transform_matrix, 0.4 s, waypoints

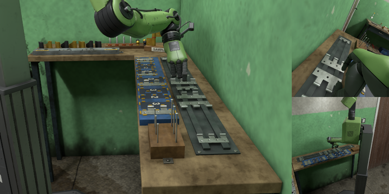R 300 -444 68, 10 -14 -99, -81 -58 0, 21, tips 17 22 106, 17 71 107, 7 44 74, -10 40 66. Base. Camera -601 -896 406, 77 52 -37, 56 -83 0
matrix: 0.575 -0.812 0.100 0.300 -0.800 -0.584 -0.137 -0.444 0.169 -0.001 -0.986 0.068; gripper: 0.021; thumb: 0.017 0.022 0.106; index: 0.017 0.071 0.107; middle: 0.007 0.044 0.074; ring: -0.010 0.040 0.066
base: 0.000 0.000 0.000

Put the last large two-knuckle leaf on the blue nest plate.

matrix: 0.577 -0.812 0.084 0.304 -0.804 -0.583 -0.117 -0.476 0.144 0.000 -0.990 0.015
